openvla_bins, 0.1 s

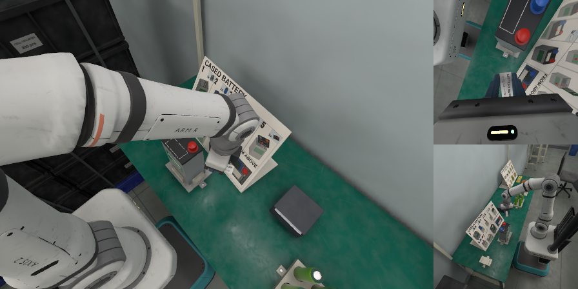R -5 52 569, -17 45 87, 30 -82 48, 26. Base. Camera 1537, 0 -51 -86

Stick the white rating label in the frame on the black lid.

109 114 128 129 138 147 53 128 128 128
